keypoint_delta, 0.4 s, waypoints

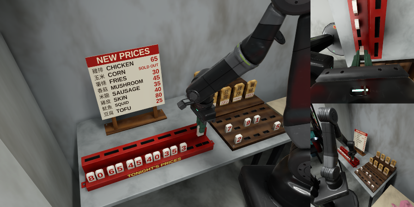R 155 596 596, 1 100 0, -33 0 94, 11. Base. Camera 685, -3 61 79, 100 5 0

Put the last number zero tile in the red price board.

R459535476494499510502499489 B499500500
